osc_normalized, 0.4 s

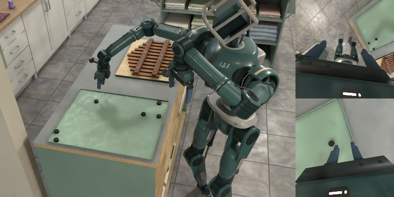R 495 -544 89, 13 -16 -98, -77 -64 0, 37. L 398 123 446, 0 0 -100, 0 -100 0, 110. Base. Camera 1030 1013 1297, -37 -68 -63, -87 49 -1

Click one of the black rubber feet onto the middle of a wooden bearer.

[0.311, 0.180, -0.157, 0.021, 0.007, 0.160, 0.33, 0.000, 0.000, 0.000, 0.000, 0.000, 0.000, -1.00, 0.000, 0.000, 0.000]
